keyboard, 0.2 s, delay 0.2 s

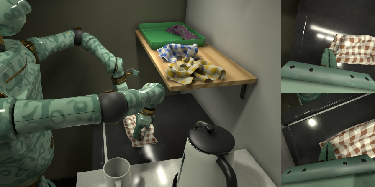R -29 635 787, -34 94 -2, -7 -1 100, 2. L -74 609 1012, 24 97 5, 21 -1 -98, 2. Base. Camera 679, -1 48 87, 100 1 0

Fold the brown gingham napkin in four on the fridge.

R> a1 f1 s1 j1 x1 L> a1 f2 x1
